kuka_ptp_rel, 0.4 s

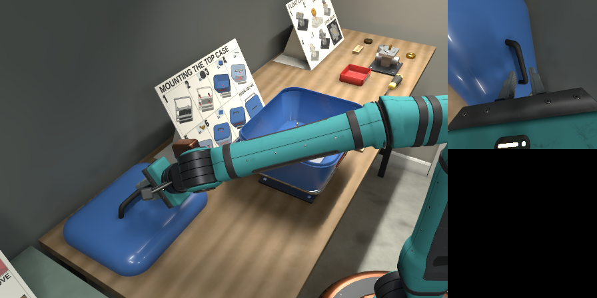R joints -28 -3 113 -45 32 150, 712 252 100, 77 -1 -64, 64 -1 77, 28. Camera 164 787 786, 41 -69 -60, -86 -51 0

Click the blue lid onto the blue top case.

PTP_REL {A1 1.50, A2 3.19, A3 -0.67, A4 -1.97, A5 -2.75, A6 1.66}
